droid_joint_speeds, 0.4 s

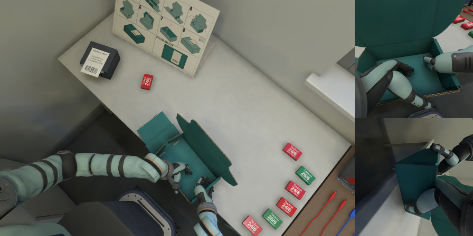R joints 19 38 -49 103 26 -36 -23, 443 -108 21, 67 -10 -73, 15 99 1, 11, tips 14 27 104, 18 50 105, 3 51 104. L joints 23 14 -43 99 46 -87 101, 385 -28 38, -26 -55 -79, -91 -14 40, 80, tips 14 8 103, 18 -87 105, 1 -82 106. Torso joints 310. Base. Camera 320 -52 1058, 22 19 -96, 68 -73 1

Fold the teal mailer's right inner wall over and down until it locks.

[0.00, -0.02, -0.02, -0.08, -0.03, 0.07, -0.02, 0.85, 0.002, -0.003, 0.001, 0.000, 0.000, 0.000, 0.000, 0.000, 0.000, 0.00, 0.00, 0.00, 0.00, 0.00, 0.00, 0.00, 0.02, 0.000, 0.000, 0.000, 0.000, 0.000, 0.000, -0.001, -0.014, -0.002, -0.001, 0.000, 0.000, 0.000]
